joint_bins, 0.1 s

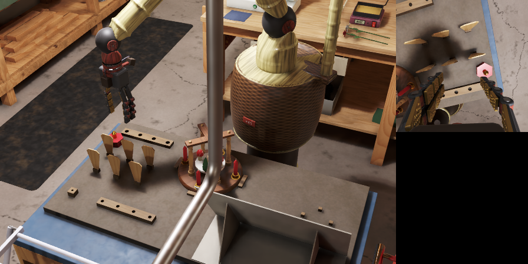R joints 22 25 27 73 1 55 -26, 649 -241 220, 0 2 -100, 6 -100 -2, 76. Torso joints 290. Base. Camera 1538 907 1245, -59 -52 -62, -65 76 -3

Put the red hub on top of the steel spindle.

132 134 130 125 128 124 123 147 128 128 128 128
